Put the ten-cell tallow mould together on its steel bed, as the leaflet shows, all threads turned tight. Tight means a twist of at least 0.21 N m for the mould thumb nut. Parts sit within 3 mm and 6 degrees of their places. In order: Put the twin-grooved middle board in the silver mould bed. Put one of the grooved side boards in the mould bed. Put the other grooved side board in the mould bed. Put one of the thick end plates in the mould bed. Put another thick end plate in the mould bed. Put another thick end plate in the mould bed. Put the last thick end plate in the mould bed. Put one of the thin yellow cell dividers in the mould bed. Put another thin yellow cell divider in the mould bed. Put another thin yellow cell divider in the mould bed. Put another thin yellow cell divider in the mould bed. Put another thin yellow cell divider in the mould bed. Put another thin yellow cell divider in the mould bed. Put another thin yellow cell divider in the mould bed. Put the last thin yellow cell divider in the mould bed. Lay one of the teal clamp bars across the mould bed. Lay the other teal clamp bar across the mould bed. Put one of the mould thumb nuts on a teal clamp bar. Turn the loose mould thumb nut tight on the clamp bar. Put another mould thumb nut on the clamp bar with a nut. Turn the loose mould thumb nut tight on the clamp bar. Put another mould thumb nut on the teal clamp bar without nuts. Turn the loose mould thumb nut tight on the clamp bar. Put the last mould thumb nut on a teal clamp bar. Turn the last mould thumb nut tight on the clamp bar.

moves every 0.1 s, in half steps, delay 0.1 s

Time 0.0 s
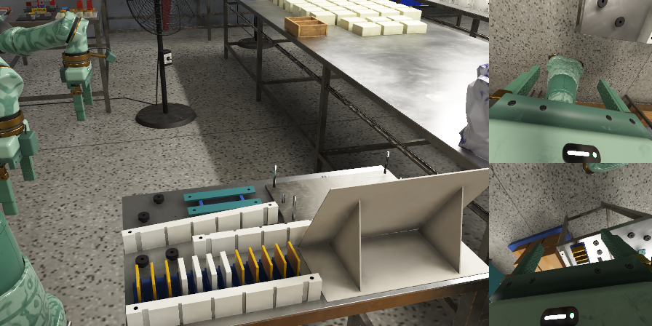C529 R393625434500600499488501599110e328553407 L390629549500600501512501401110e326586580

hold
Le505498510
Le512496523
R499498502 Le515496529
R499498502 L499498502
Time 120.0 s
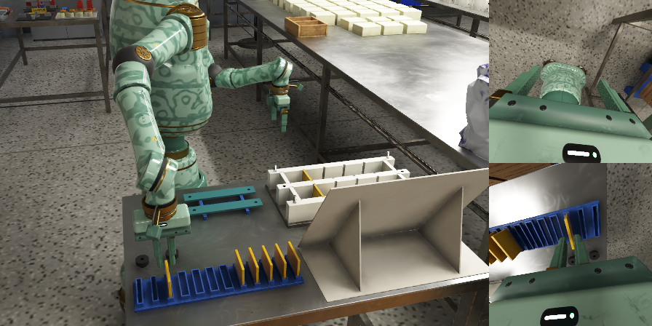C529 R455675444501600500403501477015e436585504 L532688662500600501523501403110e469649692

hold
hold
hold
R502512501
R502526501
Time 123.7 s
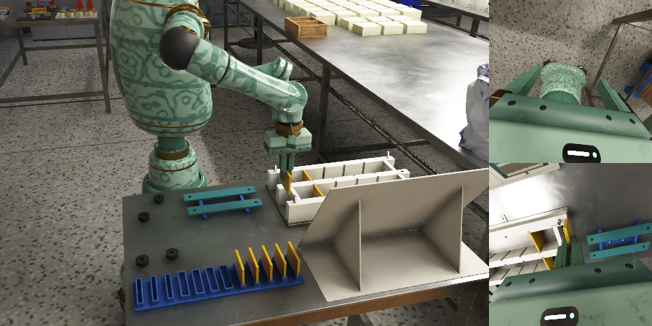C529 R528662516500600499403499477005e465574501 L532688662500600501523501403110e469649692

R590500589
R588498588
R579498580
R569500570e575526535
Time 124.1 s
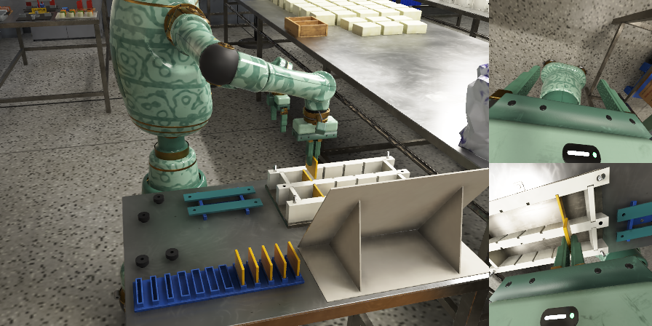C529 R547662536499600499403499477005e486584505 L532689662500600501523501403110e469649692

R554514554
R540526539
R519534521
R506530508
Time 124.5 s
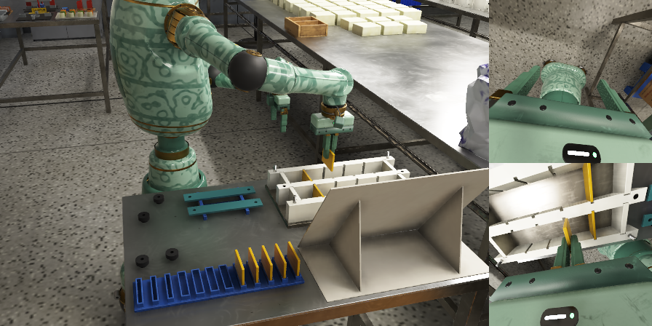C529 R560665548500600499403499477005e501590513 L532689662500600501523501403110e469649692

R499518502
hold
hold
R500498500
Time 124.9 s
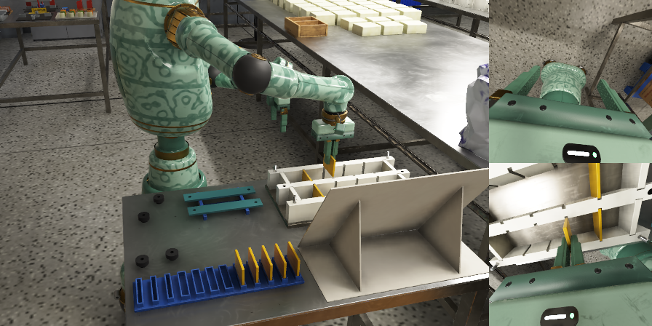C529 R561669550500600499403500477005e502592514 L532689662500600501523501403110e469649692

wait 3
R500504500
R501510498
R500512497
R498512499
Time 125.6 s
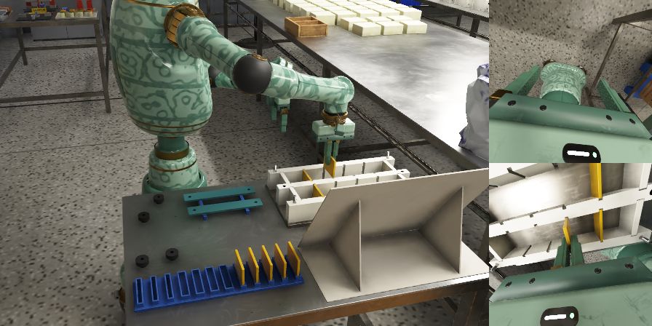C529 R561671549500600499403500477005e503592515 L532689662500600501523501403110e469649692

hold
R499502502
hold
hold
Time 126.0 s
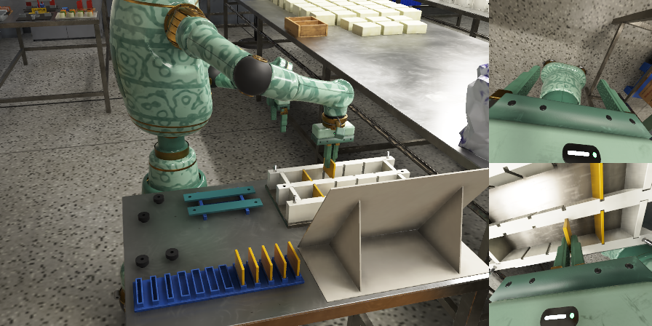C529 R561672549500600499403500477005e503593515 L532689662500600501523501403110e469649692

R500516500
R500536500
R500544500
R500542500
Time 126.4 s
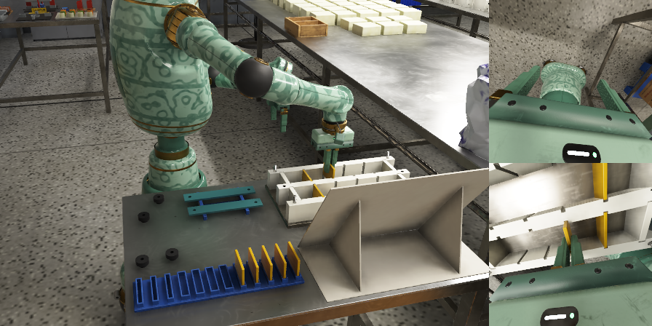C529 R561678549500600499403500477005e504594516 L532689662500600501523501403110e469649692

R500534500
R500522500
R500510500
R500502500498500499510
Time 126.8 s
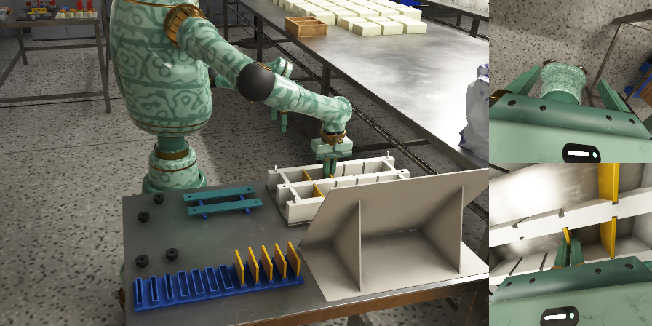C529 R561684549500600499403500477005e505598517 L532688662500600501523501403110e469649692

hold
hold
hold
R499494502
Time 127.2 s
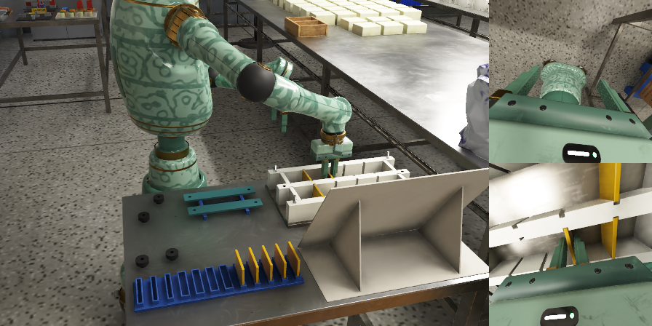C529 R561685549500600499403500477015e505598518 L532689662500600501523501403110e469649692

R499474502
R498450499
R492434488
R482430474
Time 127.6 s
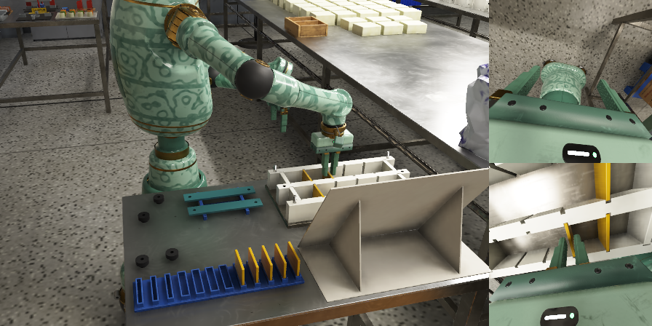C529 R561677549501600499403500477015e504595516 L532689662500600501523501403110e469649692

R462452446502500501500
R443480422
R433496406
R431500399
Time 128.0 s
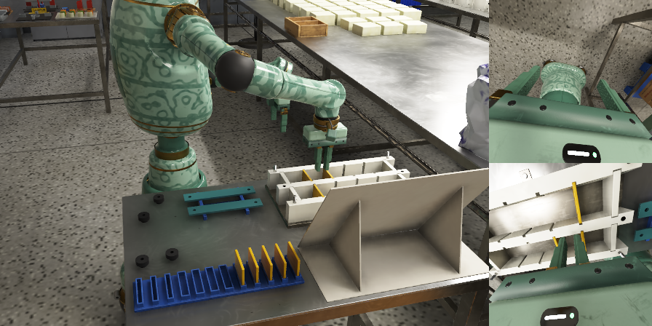C529 R552669535501600499403500477015e493588508 L532689662500600501523501403110e469649692

R426500398
R426498398
R428498397
R428500397e437470491
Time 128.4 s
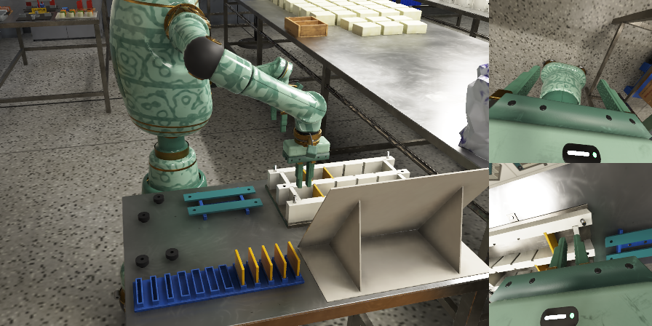C529 R536669512500600499403500477015e476579502 L532689662500600501523501403110e469649692

R428500397
R429500398
R426500398
R429498398
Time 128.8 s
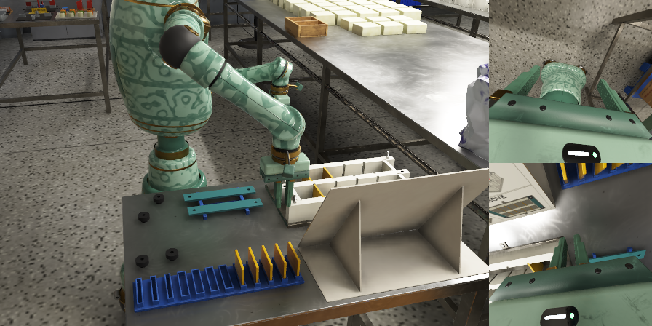C529 R520669489500600500403500477015e463572501 L532689662500600501523501403110e469649692

R429498398e469502500
R429500398
R433500406
R442500417
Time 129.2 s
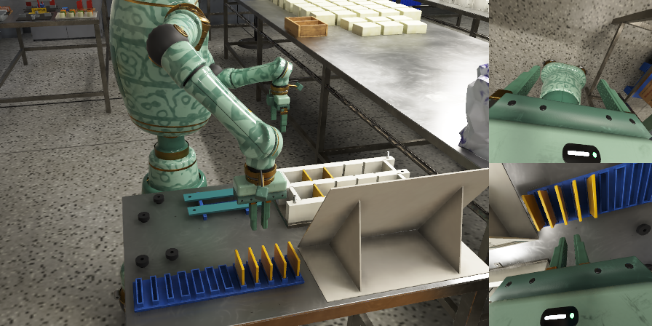C529 R504669466500600500403500477015e456572501 L532688662500600501523501403110e469649692

R455510433
R466520450
R479526472
R493528489
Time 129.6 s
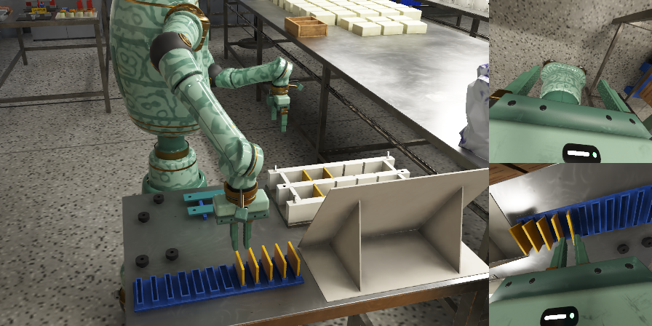C529 R495672453500600500403500477015e458576501 L532688662500600501523501403110e469649692

R498518499
hold
hold
hold
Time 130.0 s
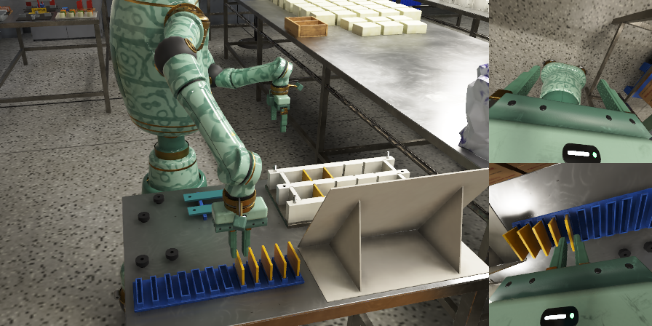C529 R494675453500600499403500477015e460578501 L532689662500600501523501403110e469649692

hold
R500512500
R500526500
R502534501
R499534502
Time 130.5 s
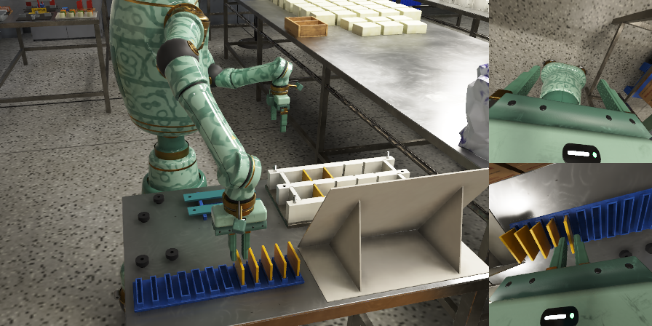C529 R494678453500600499403500477015e462580501 L532688662500600501523501403110e469649692

R500528500
R500520500
R500510500
R500502500500500500485
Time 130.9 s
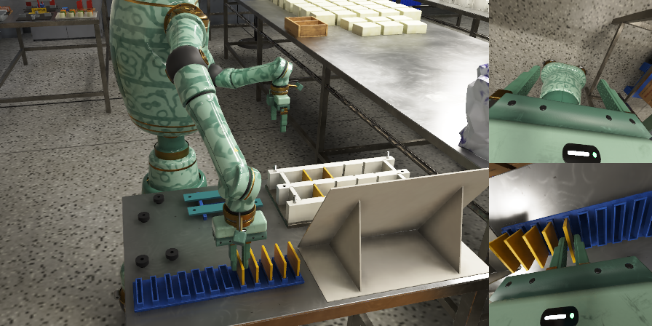C529 R494685453500600500403500477015e466583501 L532688662500600501523501403110e469649692

hold
hold
hold
R500494500
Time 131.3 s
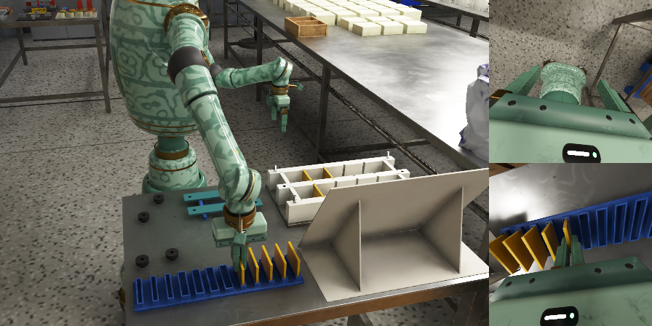C529 R494685453500600500403500477005e467584501 L532689662500600501523501403110e469649692

R499476502
R497452500
R497430500
R502418504
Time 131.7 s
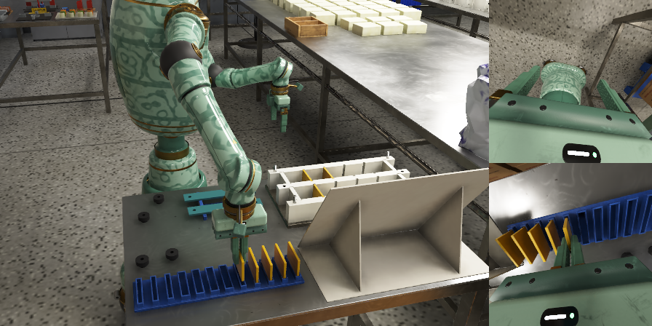C529 R494678453500600499403500477005e463580501 L532689662500600501523501403110e469649692

R513420516
R530434533e472464505
R553462558
R573486578
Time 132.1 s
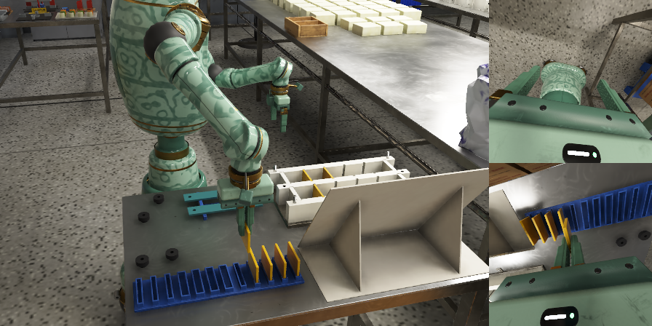C529 R499662457500600499403500477005e455570501 L532689662500600501523501403110e469649692

R584498587
R585500591
R585500591
R585500591e538522498
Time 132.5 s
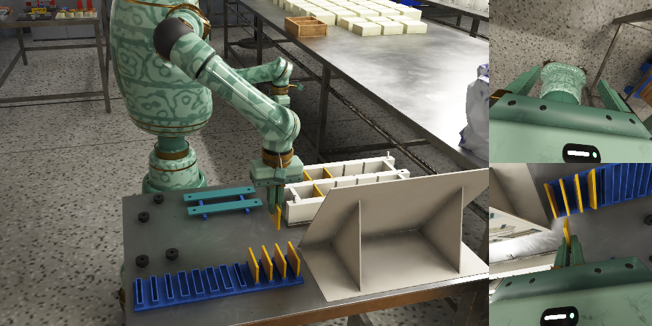C529 R518661477500600499403500477005e460568501 L532689662500600501523501403110e469649692

R585500591
R585498591501500498500
R584498590
R585498591
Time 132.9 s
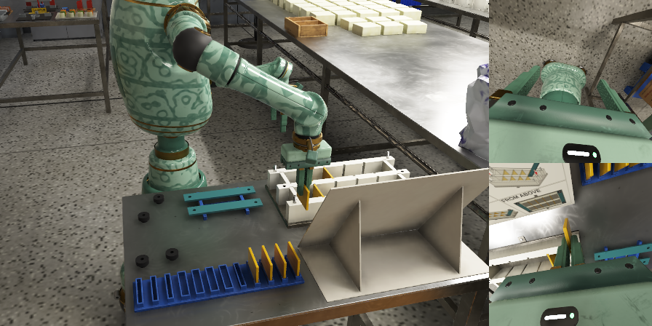C529 R537661497500600499403500477005e470574501 L532689662500600501523501403110e469649692

R585500591
R584500587
R576498578
R565500569
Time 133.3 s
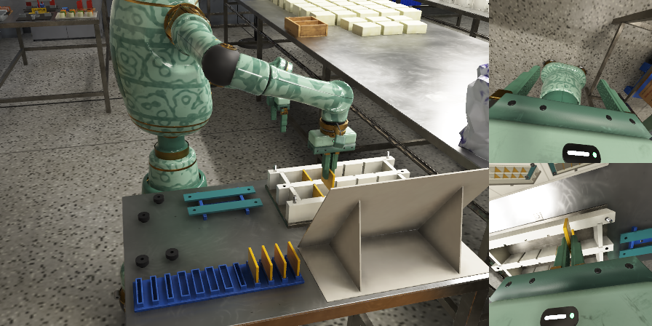C529 R555661517500600500403500477005e485583505 L532689662500600501523501403110e469649692

R550512556
R537526540
R522532521
R506530508
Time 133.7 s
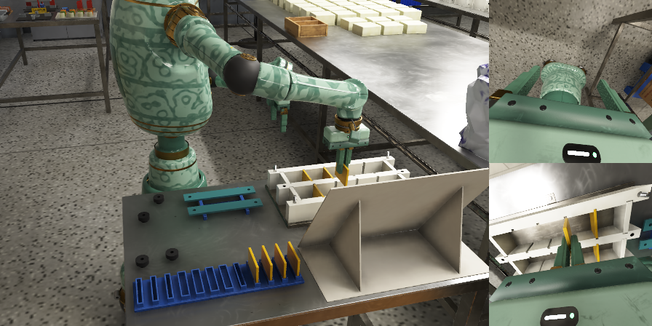C529 R566665527500600500403500477005e497591511 L532689662500600501523501403110e469649692

R499518502
hold
hold
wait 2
R498506499
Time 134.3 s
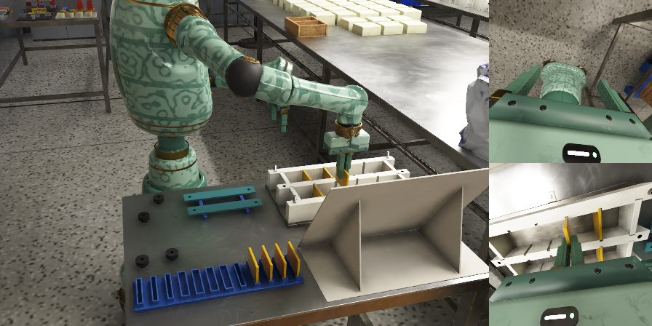C529 R566669528501600500403501477005e498593512 L532689662500600501523501403110e469649692

R498512499
R500514500
R500514500
hold
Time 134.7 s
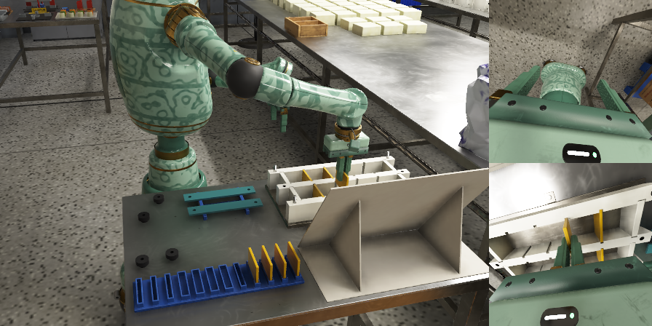C529 R566671528501600500403500477005e499594513 L532689662500600501523501403110e469649692

R498502499
hold
hold
R500518500
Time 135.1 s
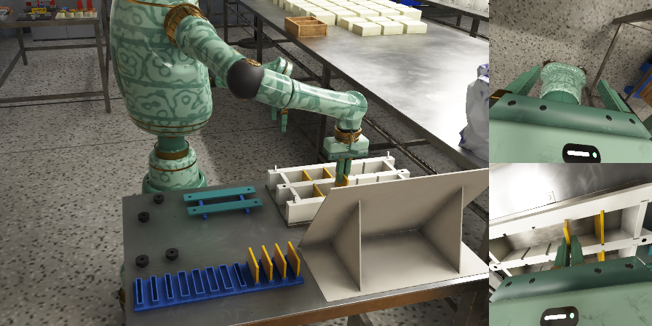C529 R566672527501600500403501477005e499594513 L532689662500600501523501403110e469649692

R500536500
R499544502
R499542502e511512509
R499532502
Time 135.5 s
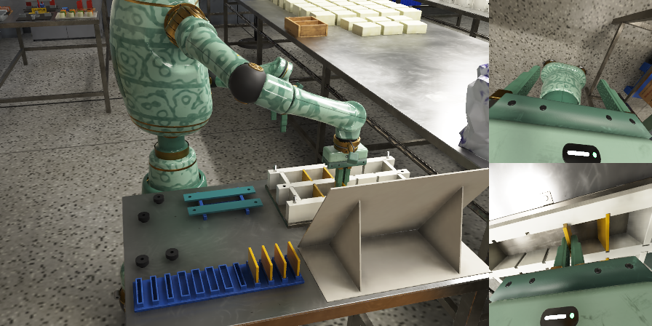C529 R566681528500600500403500477005e500597514 L532689662500600501523501403110e469649692

R500520500
R500510500
R500502500500500500510
R500502500500500500500
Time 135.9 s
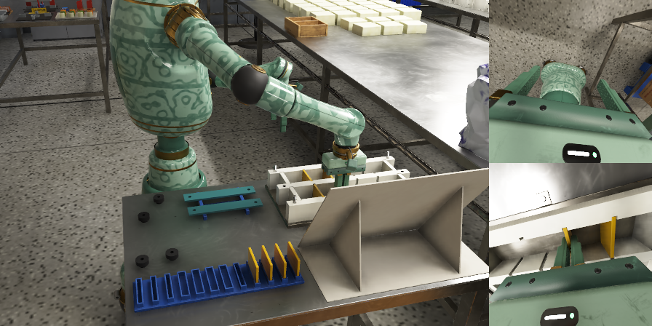C529 R566684528501600500403501477005e502599516 L532688662500600501523501403110e469649692

hold
hold
R499494502
R499476502
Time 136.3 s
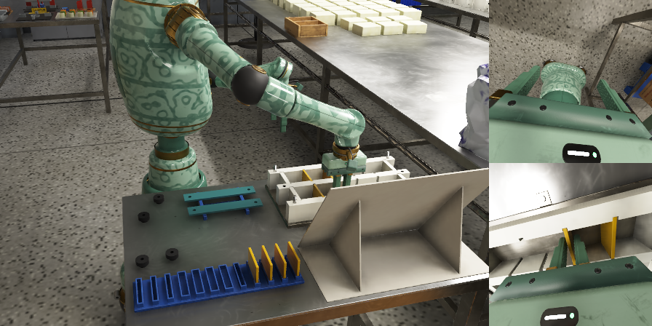C529 R566685528501600500403500477015e502599516 L532689662500600501523501403110e469649692

R498454499
R491434492
R479428485
R453450465
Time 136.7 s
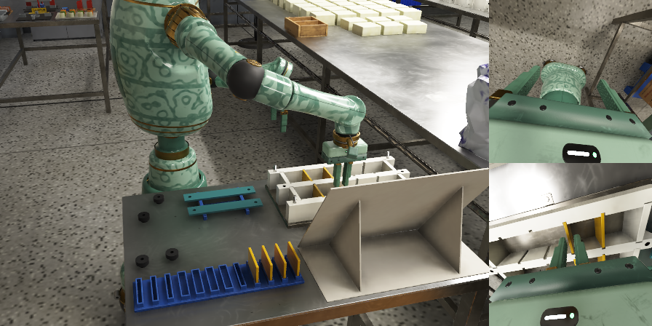C529 R565673526501600499403501477015e499594513 L532689662500600501523501403110e469649692

R427478443
R412492431
R406498425
R407500424
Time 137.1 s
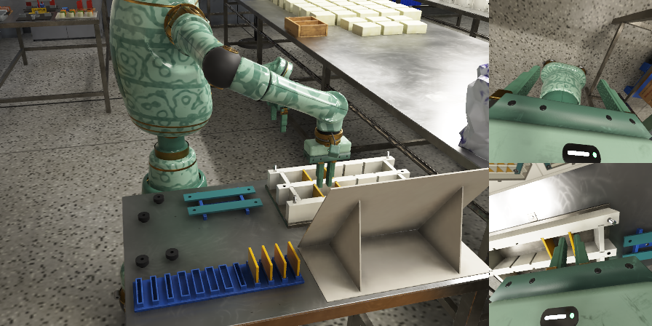C529 R549669514501600499403501477015e485585505 L532688662500600501523501403110e469649692

R411500419
R416498413
R420498409e451466495
R426500405e456482496
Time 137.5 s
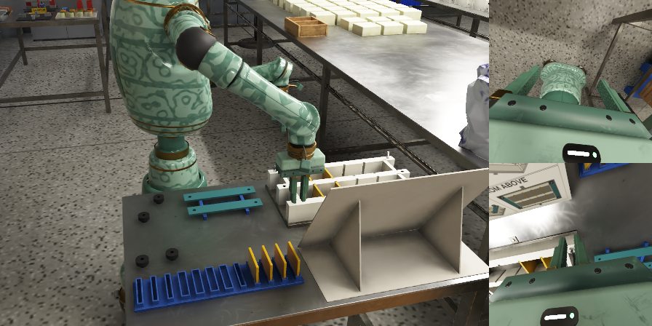C529 R530669495501600499403501477015e472573502 L532689662500600501523501403110e469649692

R430500404e467486498
R432498400e477492499
R435498400
R440498407
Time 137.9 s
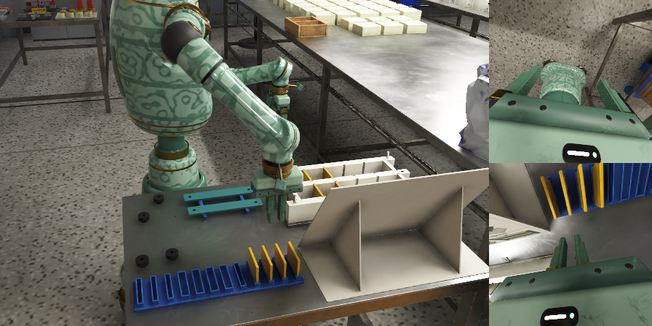C529 R514669473501600500403501477015e464570501 L532689662500600501523501403110e469649692

R447500418
R458512435
R471522454
R484528476
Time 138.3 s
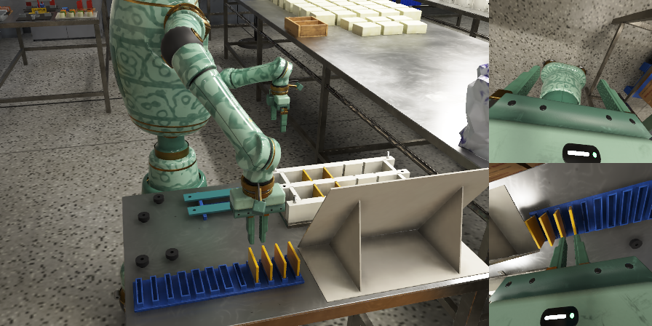C529 R504670456501600500403501477015e464573501 L532688662500600501523501403110e469649692

R495526490
R498516499
hold
hold
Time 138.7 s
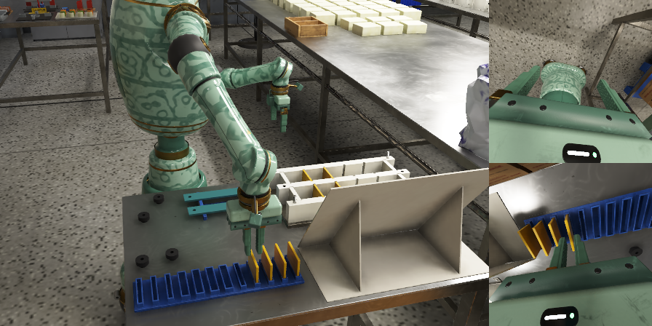C529 R502675454501600500403500477015e467577501 L532689662500600501523501403110e469649692

hold
hold
R500512500
R500528503
R500534503
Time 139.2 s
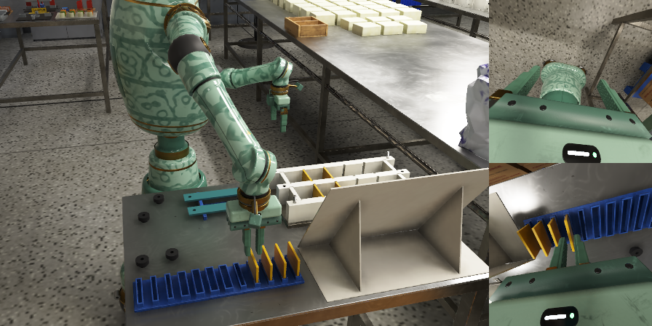C529 R502676454500600500403500477015e468578501 L532688662500600501523501403110e469649692

R502534501
R500530500
R498522499
R498510499
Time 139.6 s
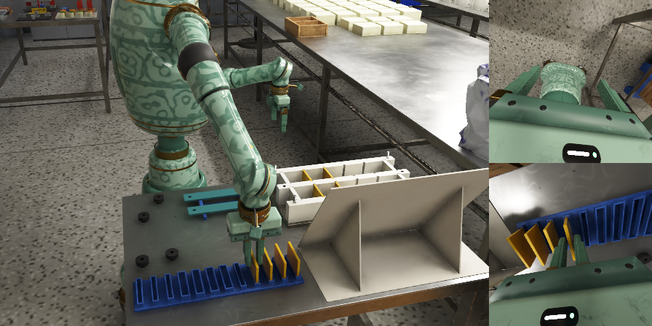C529 R502684455501600500403500477015e473582502 L532688662500600501523501403110e469649692

R499502502499500502485
hold
hold
hold
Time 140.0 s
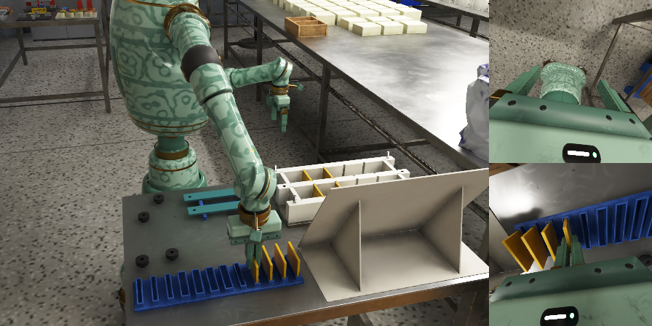C529 R502685455500600499403500477005e474583502 L532688662500600501523501403110e469649692

R500496500
R500476500
R499454502
R497432500501500498500
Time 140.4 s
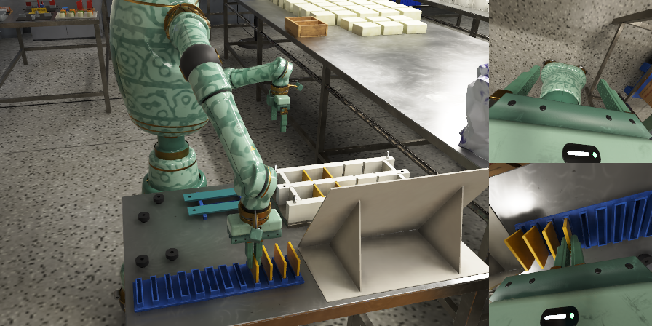C529 R503683455500600499403500477005e473582502 L532689662500600501523501403110e469649692

R500420503
R508422515
R521432528
R540458552
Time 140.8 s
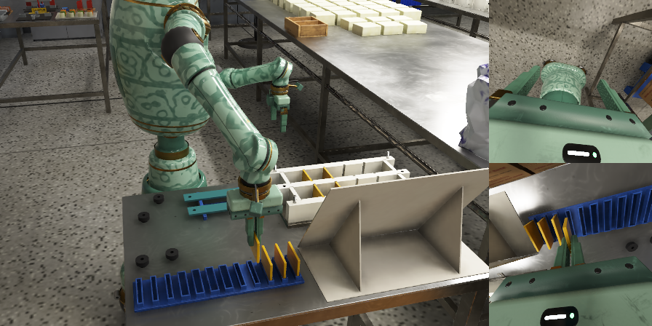C529 R503667456501600499403500477005e463572501 L532688662500600501523501403110e469649692

R556482576e496486502
R567496591
R572500595
R573500596
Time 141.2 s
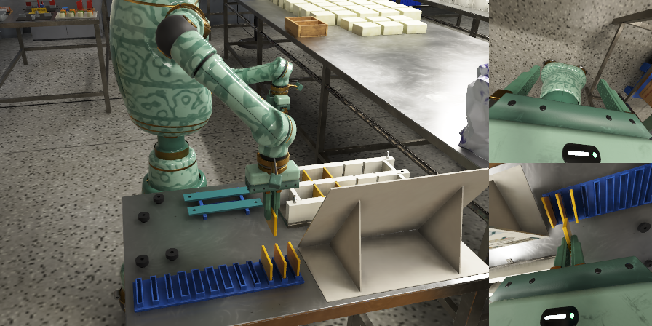C529 R515661471500600499403500477005e462567502 L532689662500600501523501403110e469649692

R573500596
R570500596
R570500596
R572498595
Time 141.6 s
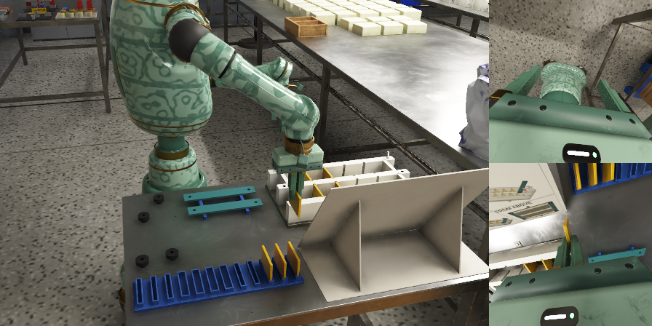C529 R531662492500600499403500477005e469570502 L532689662500600501523501403110e469649692

R572498595
R572500595
R572500595
R572500595
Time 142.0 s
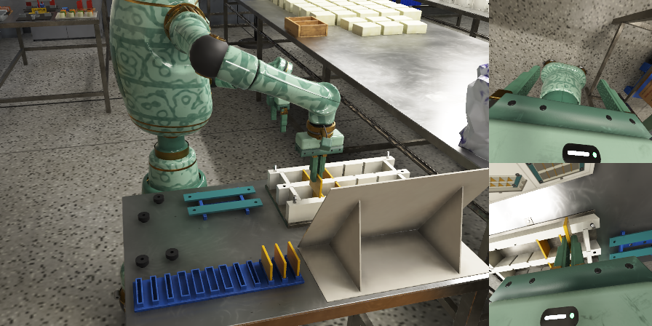C529 R547662513500600499403500477005e480579503 L532688662500600501523501403110e469649692

R573498596
R572498595e577548542
R568498592
R562498582
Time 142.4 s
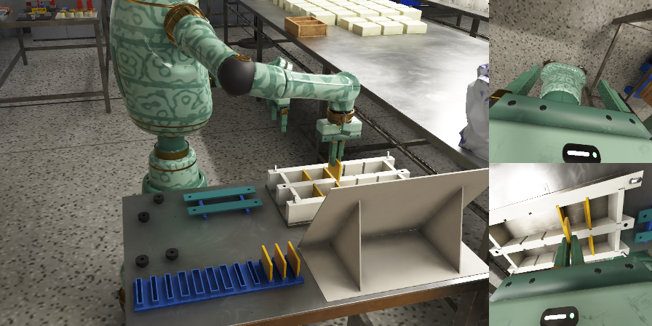C529 R563662535500600500403500477005e496592511 L532689662500600501523501403110e469649692

R551502570
R540516555
R529528537
R514532520
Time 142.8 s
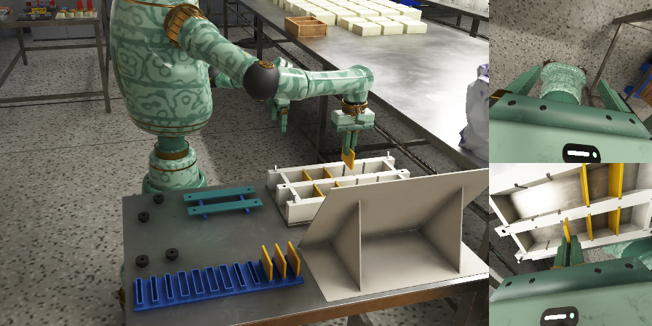C529 R575663550500600500403500477005e509598521 L532688662500600501523501403110e469649692

R505530507
R500516500
hold
hold
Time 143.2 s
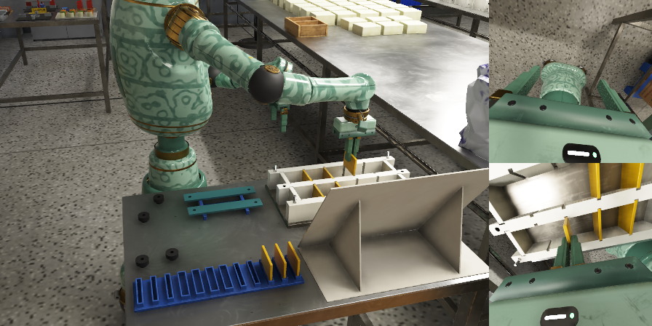C529 R577669553500600500403500477005e512601525 L532689662500600501523501403110e469649692

R499500502
hold
hold
hold
R500504500
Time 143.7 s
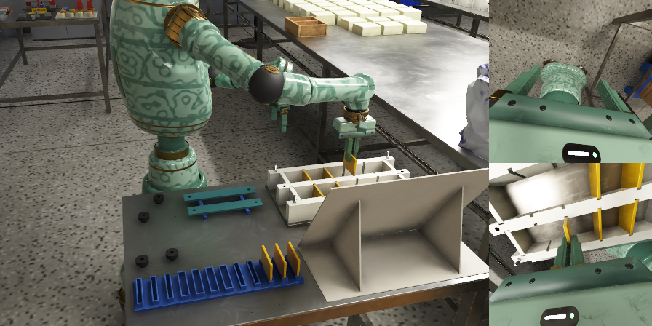C529 R577669553501600500403500477005e512602525 L532689662500600501523501403110e469649692

R502510501
R500514503
R500512500
R500508500
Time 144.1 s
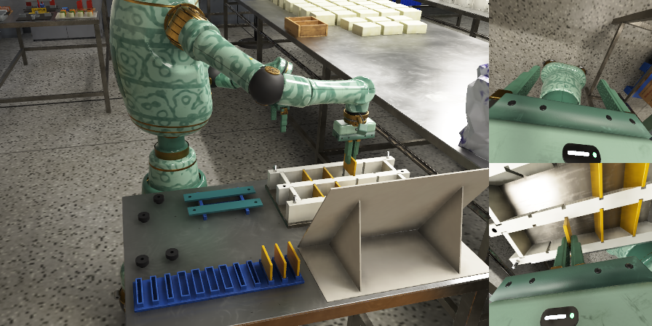C529 R577672553500600499403500477005e512602525 L532689662500600501523501403110e469649692

hold
hold
hold
R499516502
R500536500
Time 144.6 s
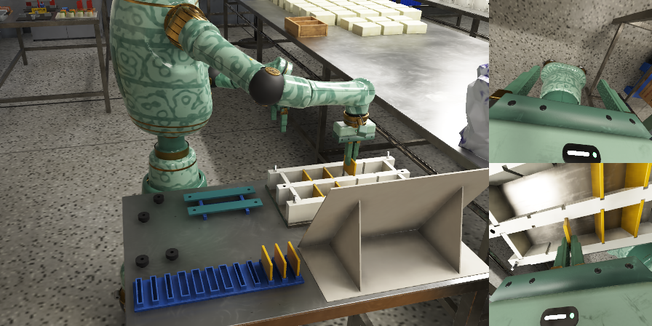C529 R577672553500600500403500477005e512603526 L532689662500600501523501403110e469649692

R500544500
R500542500
R499534502
R499522502
